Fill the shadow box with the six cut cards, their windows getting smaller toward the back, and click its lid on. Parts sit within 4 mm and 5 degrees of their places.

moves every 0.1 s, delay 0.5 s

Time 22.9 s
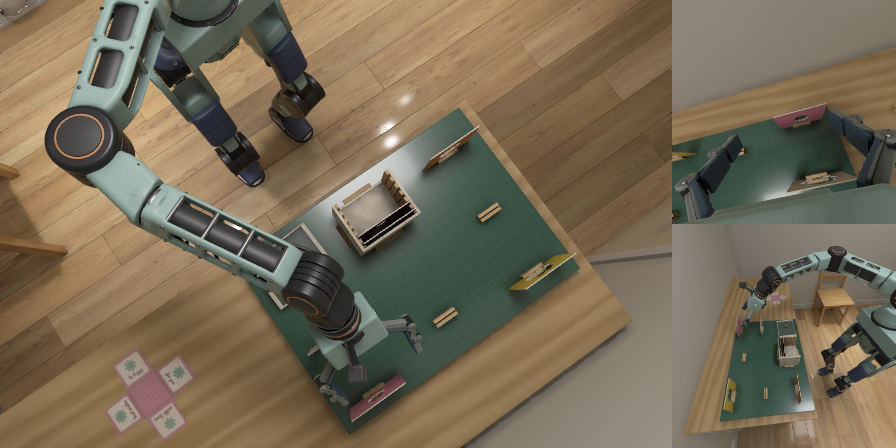C583 R517723211537577448418500442138e416666295

hold
hold
hold
R502505498
R503511495
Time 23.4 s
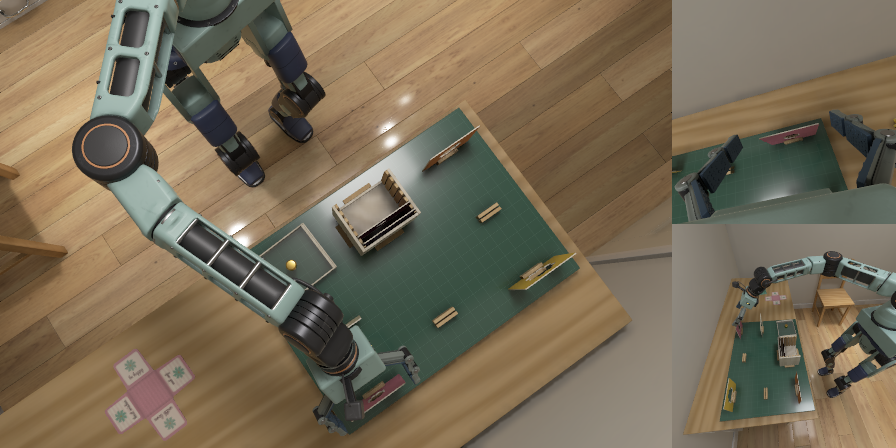C583 R517726201537576447418500443138e423670294

R503518493500500501500e509515498
R502522493e508515499
R502521495
R501514498
R500508500
hold
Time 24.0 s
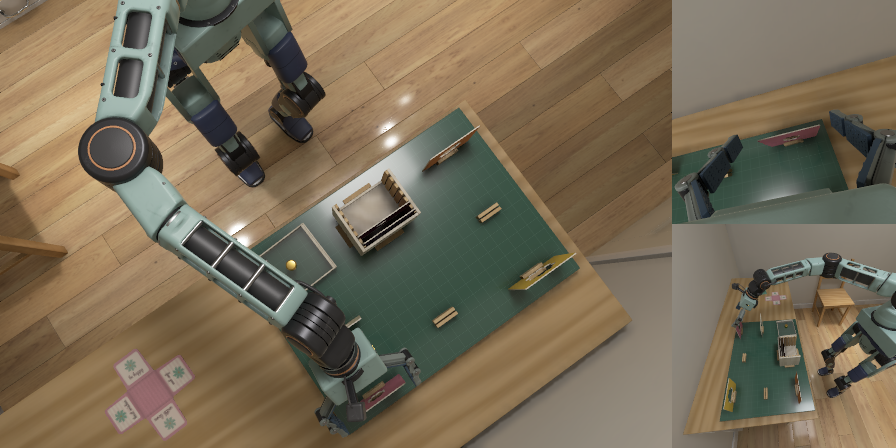C583 R517729199537576447418499443138e425671293

hold
R499499500500500500479
hold
R500500500
hold
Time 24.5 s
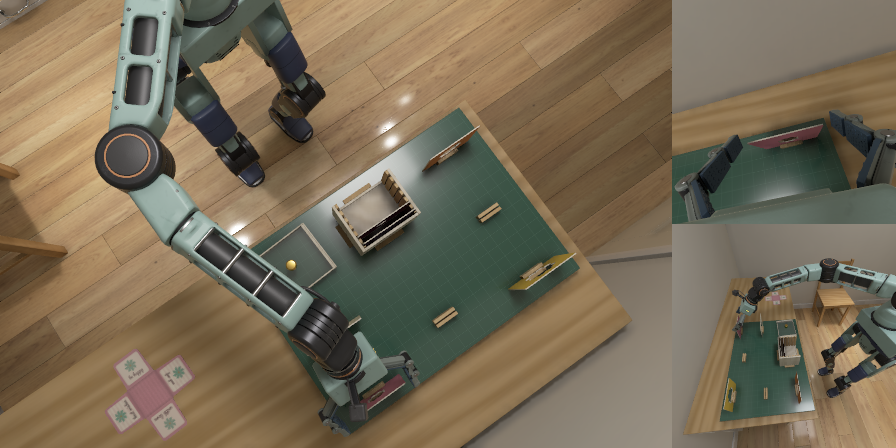C583 R518737197536576447418499443138e427676293

hold
hold
hold
hold
R500492500
R500483501
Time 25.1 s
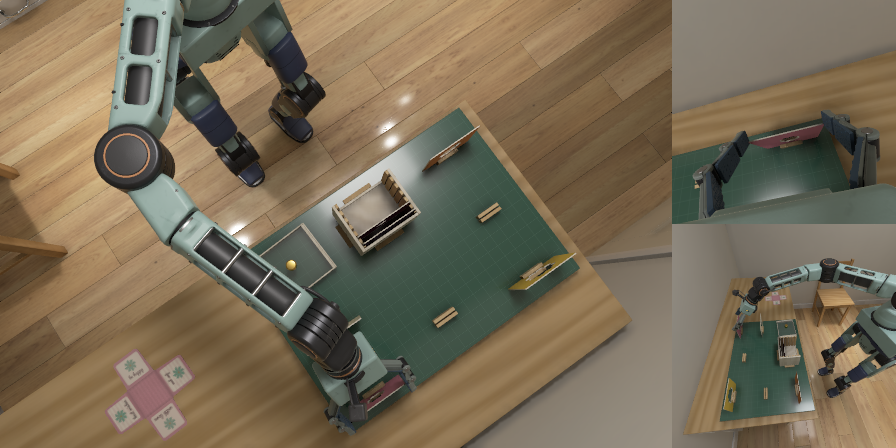C583 R518737197536576447418499443119e427676293

R500469504
R500461508
R500458519e488477503
R501461531500499500500e481477505
R501469540e478476507
R501477546e478479508
R501485549e480483508
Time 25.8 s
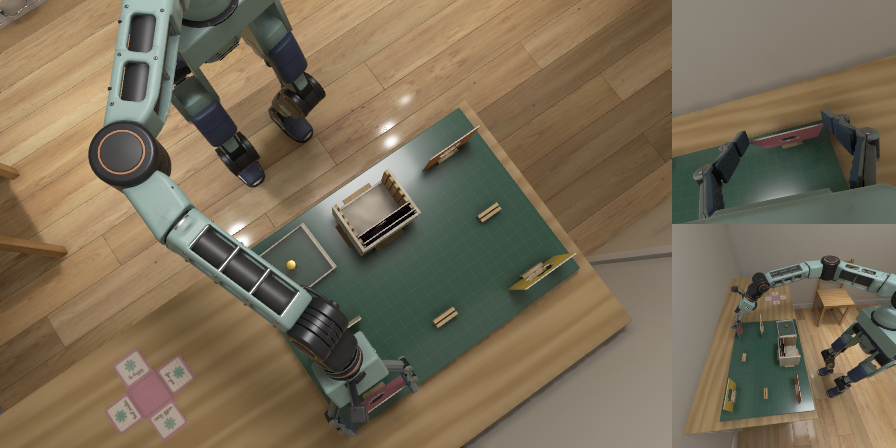C583 R518730198536576447418499443119e426672293

R501490550501500501500e482485508
R502493552e485485508
R502496553e486487508
R501499552e488490507
R501500552e491490506
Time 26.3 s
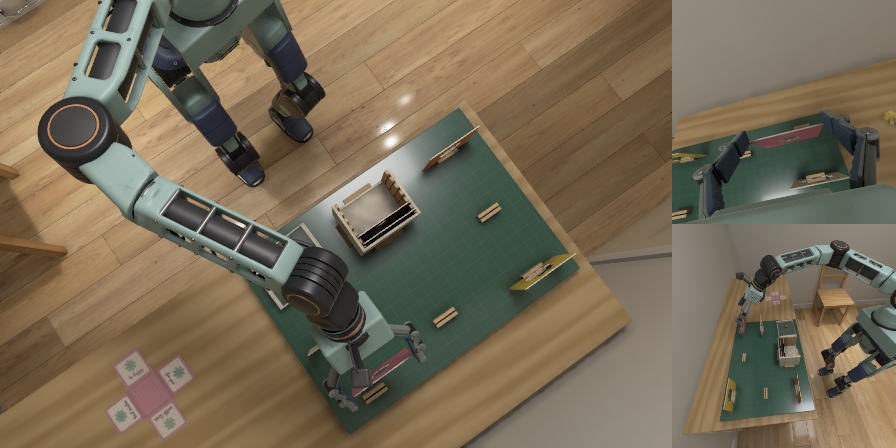C583 R518711216537576446418499442119e416659296

R501501552e494490505
R501501553e497491504
R502501554
R502502552
R502504545
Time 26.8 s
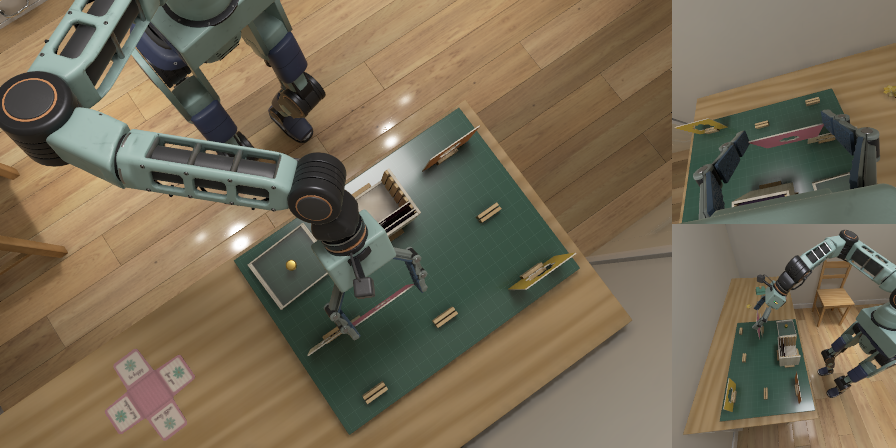C583 R518707244536576447418499442119e407652301

R502506536e506498498
R501510523
R500511509
R501508503
hold
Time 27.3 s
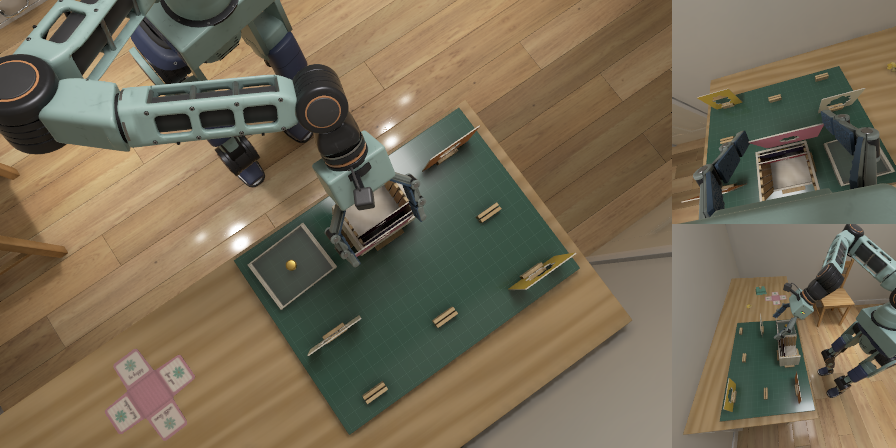C583 R519707273536576447418499442119e406646303

hold
hold
hold
hold
hold
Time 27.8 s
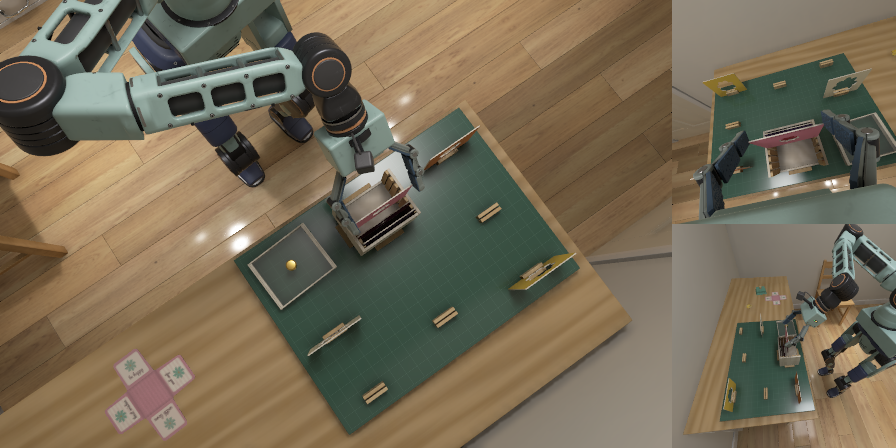C583 R519712284536577447418499442119e409646302

R499502500
R499504500500500499500
R499506500
R500508500
R500511500
R500515500
R500523500e502515494
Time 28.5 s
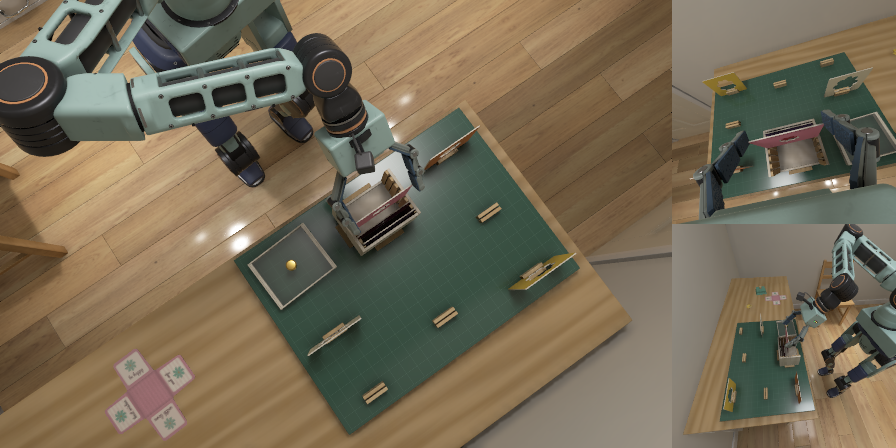C583 R519712284537577448418499442119e409646302

R500529500e504519493
R500532499e505518494
R500529499e504518495
R500523500
R500515500
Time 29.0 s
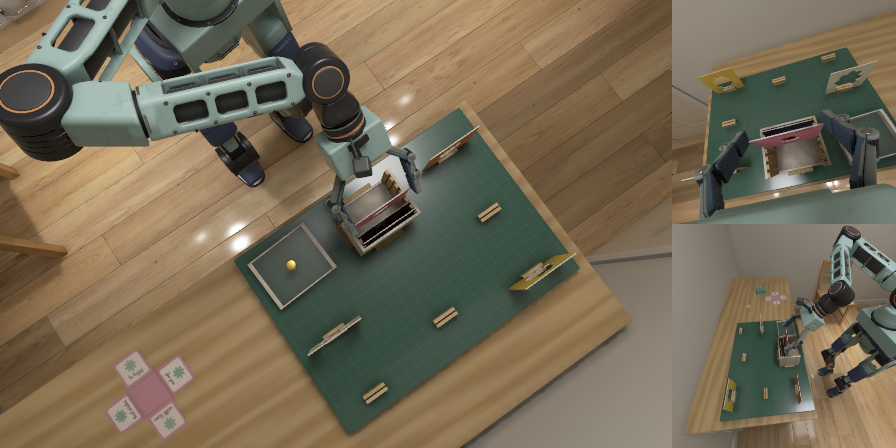C583 R519719284537577448418500442119e409649301

R500509500
R500505500
hold
hold
R500501500500500500518
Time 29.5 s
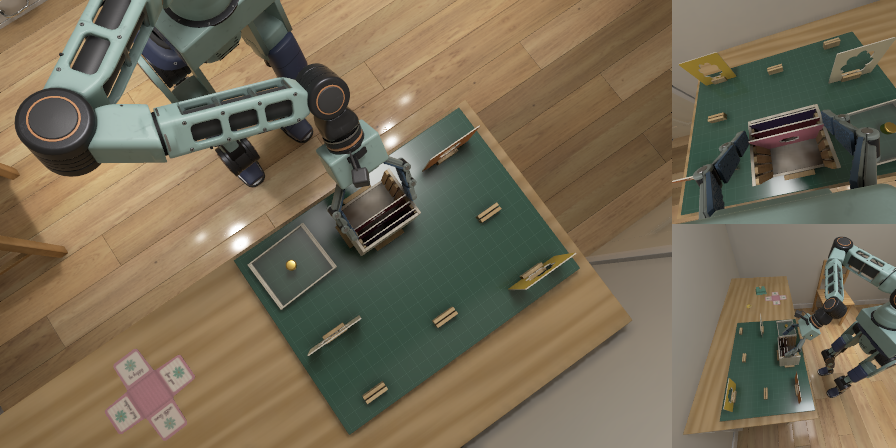C583 R519734284537577448419500442119e411658298

hold
hold
hold
hold
hold
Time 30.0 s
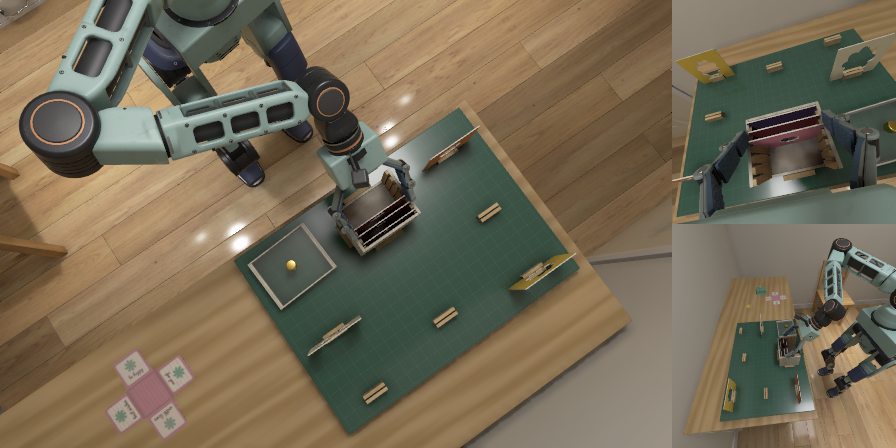C583 R519735284537577448419500442119e411660298

R500495500
R500488501
R504481505
R510476511e512486500
R519478520501500501500e525488496
R527485529e538492493
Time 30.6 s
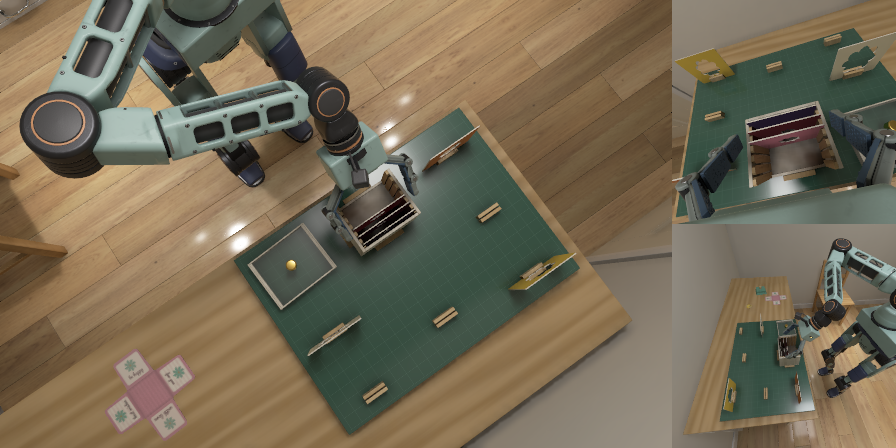C583 R519736284537577448419500442137e411660298

R534492535501500501500e548494492
R535497537501500501500e554496495
R535499537502500501500e554498498
R535500537e555500502
R535501537501500500500e554501505
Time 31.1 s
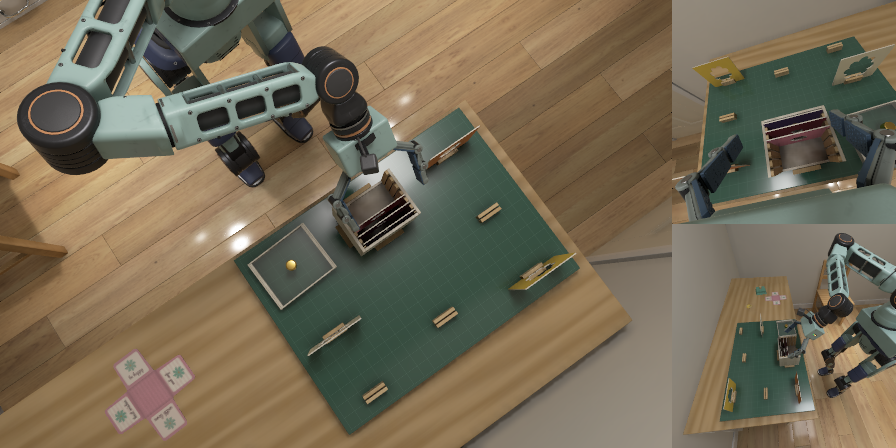C583 R523726289537577448419500442137e416654297

R532503534501500500500e550502508
R524505526e537504507
R516508518
R508507509
R503503503
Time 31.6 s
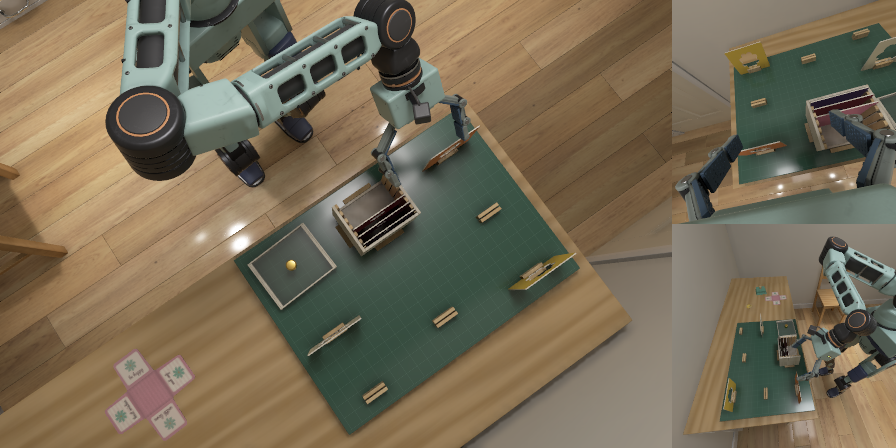C583 R542723309535579450418500442137e445652296

hold
hold
hold
hold
R502505497
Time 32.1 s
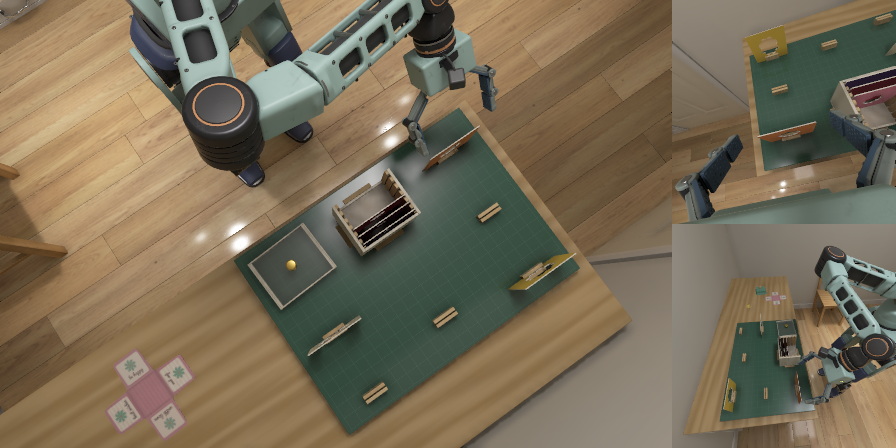C583 R553726321535579450418500443137e464654300

R504511494
R505517492500500501500
R505521493
R503520495
R501515498e500512497
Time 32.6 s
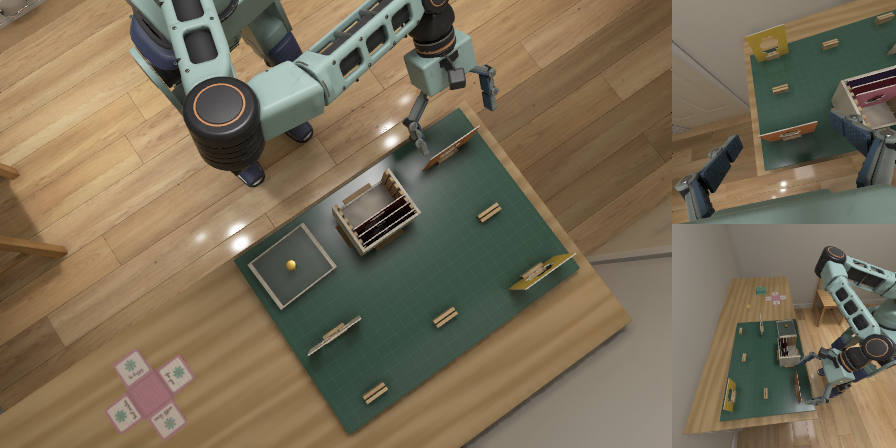C583 R554727321535579450418500442137e464654300

R500508500e500509498
Re499502499
hold
R500500500500499500480
hold
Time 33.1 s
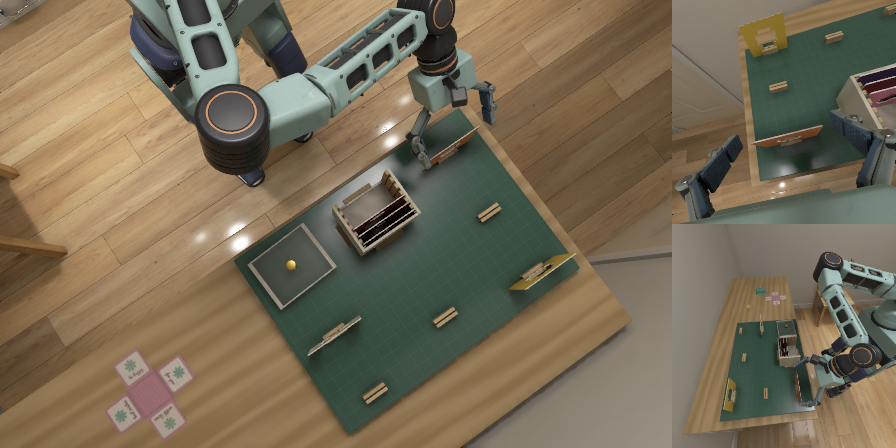C583 R556736318535579450418499442137e466658299

hold
hold
hold
hold
hold
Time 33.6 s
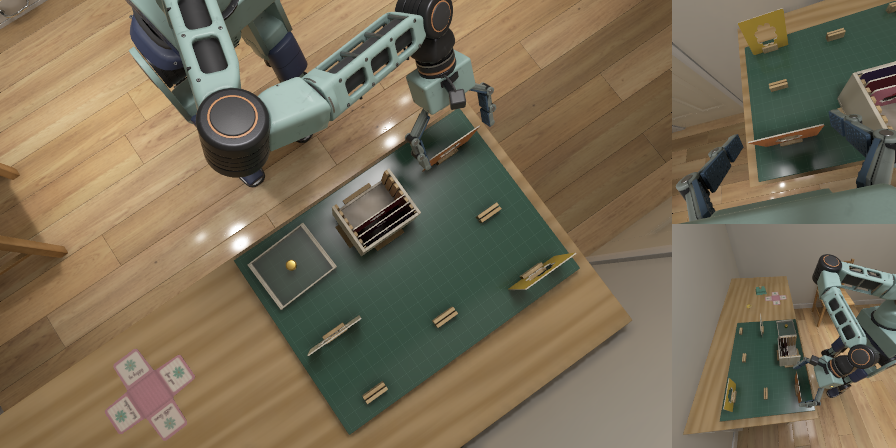C583 R556738318535580451419499441134e466660299

hold
R500492500
R500482500
R497470499
R495461497e486480500
R487456490e476479499
R479458483e466479498
R470466477e457482498
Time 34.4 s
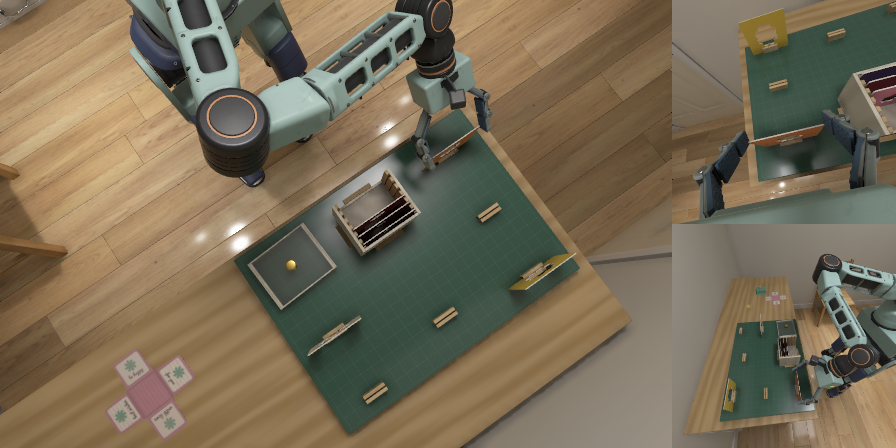C583 R556736318535579451419499441119e465659299

R465476473e451489498
R461483469500501501500e446496498
R460490468e443502499
R460496468e445505503
R460499468e446507506
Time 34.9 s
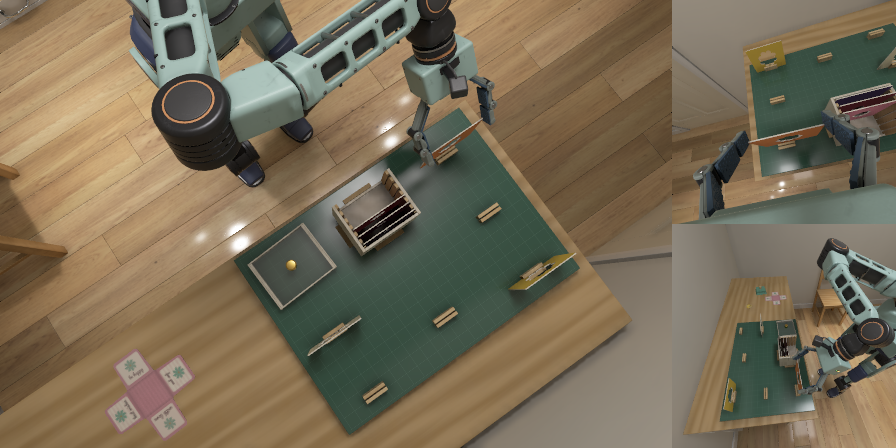C583 R550716314535580451419500442119e454649298

R465502472e453509507
R472505478
R483509486
R493512494
R498508498
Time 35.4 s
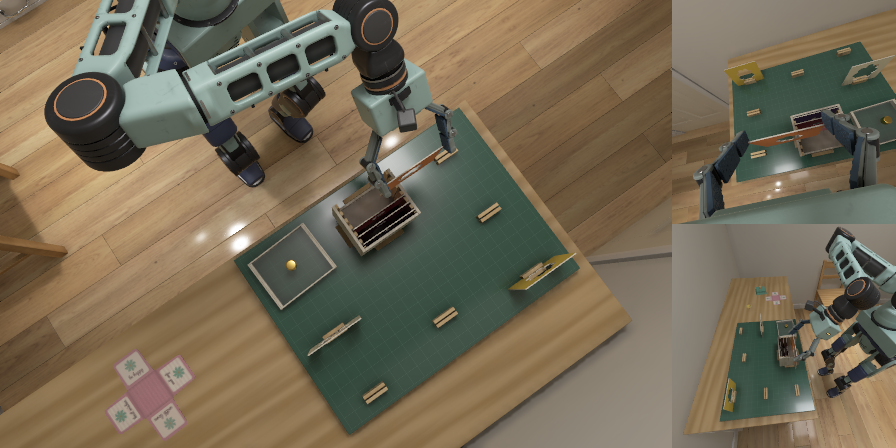C583 R529707297535580451419499442119e424647298

R500502500
hold
hold
hold
hold
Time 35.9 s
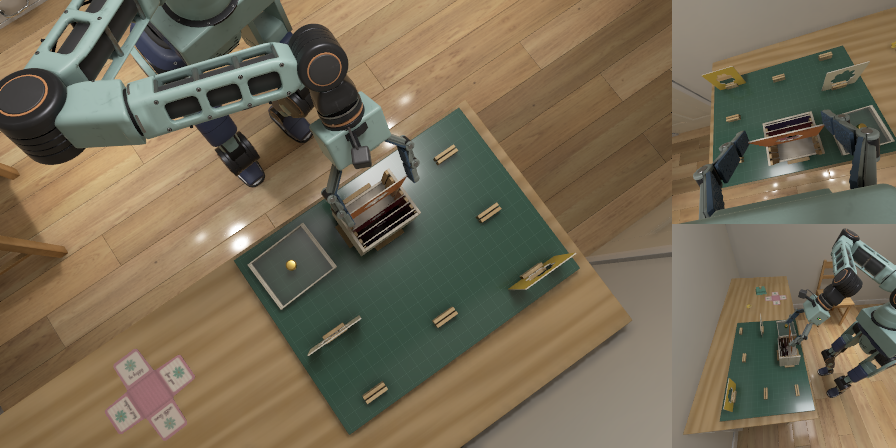C583 R517711287534580451419500442119e407651301

hold
R501502500
R501503500500499499500
R501503500
R500503500
R500506500
R500508499
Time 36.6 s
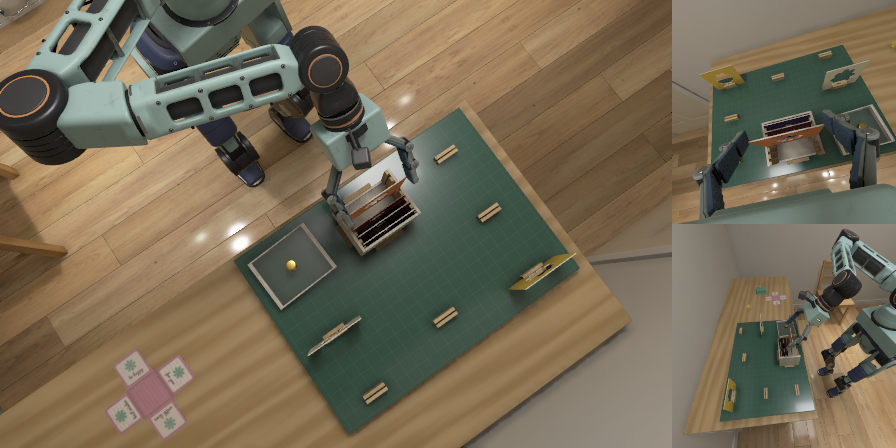C583 R517712287534580451418499442119e408651301

R500511499
R500515500e502510497
R500523500e502515496
R500529500e503517496
R500530500e503518496
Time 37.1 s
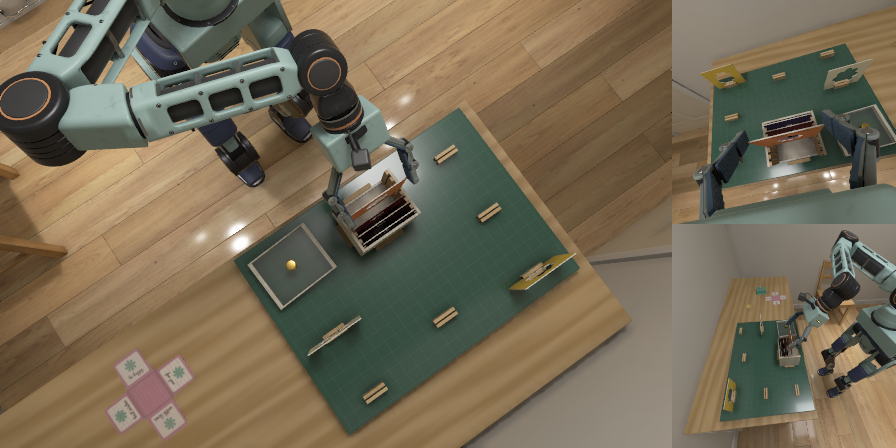C583 R517714287535580451419500441119e407653300

R500528500e502515497
R499523500e502513498
R499516500e503510499
R500509500e502506499
R500504500
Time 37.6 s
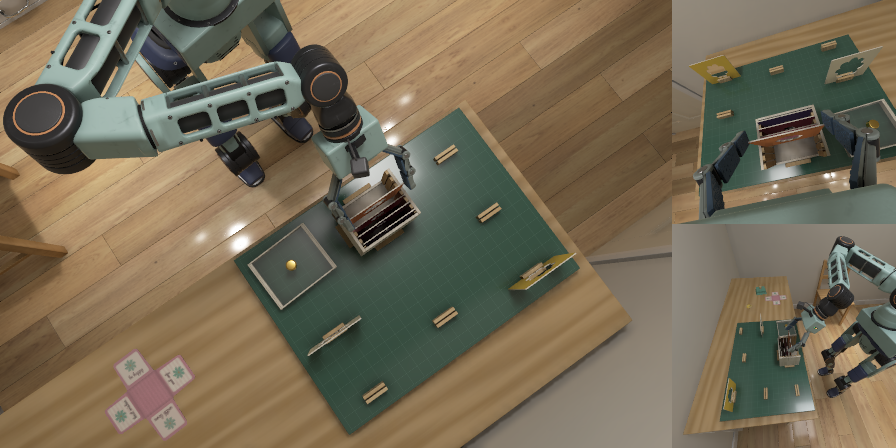C583 R517725287535580451419500441119e408659299

hold
hold
R500501500500501500518
hold
R500501500500500500500
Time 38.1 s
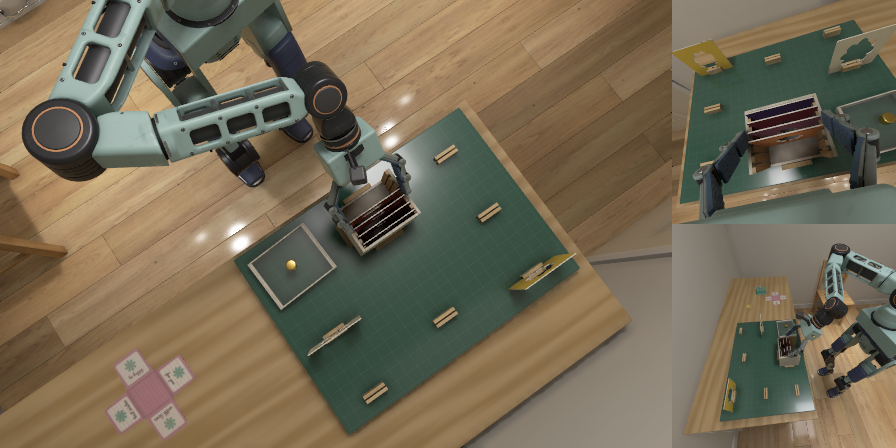C583 R517735287535580451419500441119e409665297

hold
hold
hold
R500499500
R500492500
